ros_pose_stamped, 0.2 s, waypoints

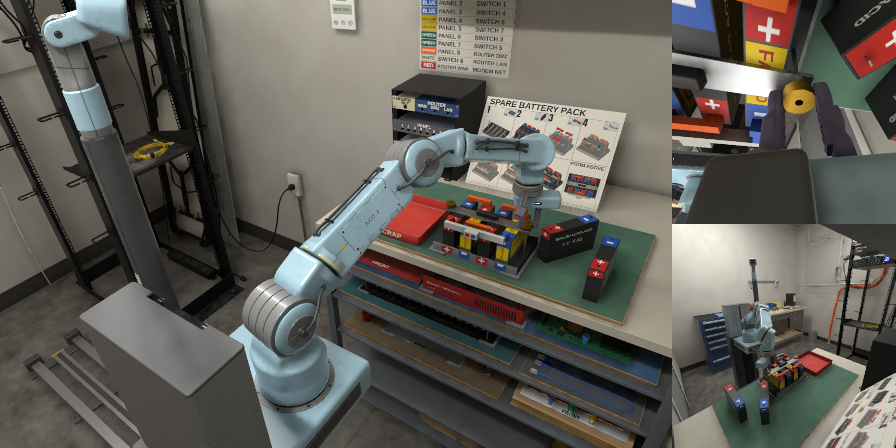R 700 -236 132, 0 0 -100, 40 -92 0, 25. Base. Camera -374 -525 836, 64 54 -54, 60 -80 -9
pose: {position: {x: 0.6999, y: -0.2362, z: 0.1323}, orientation: {x: 0.979, y: 0.202, z: 0.001, w: 0.001}}
gripper: {position: 0.0247}
base: {forward: 0.0000, left: 0.0000, turn_left: 0.000}

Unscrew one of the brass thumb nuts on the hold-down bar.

pose: {position: {x: 0.6951, y: -0.2406, z: 0.1333}, orientation: {x: 0.907, y: 0.420, z: 0.001, w: 0.001}}
gripper: {position: 0.0000}
